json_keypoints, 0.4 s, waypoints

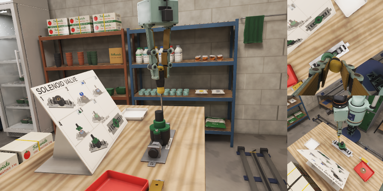R 670 199 265, 0 0 -100, -68 -74 0, 32. Camera 520 949 362, 27 -93 -23, -96 -27 -6
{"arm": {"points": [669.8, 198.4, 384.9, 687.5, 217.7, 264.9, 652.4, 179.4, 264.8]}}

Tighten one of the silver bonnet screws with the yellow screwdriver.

{"arm": {"points": [669.5, 198.5, 385.5, 670.2, 209.0, 265.5, 668.6, 188.3, 265.5]}}
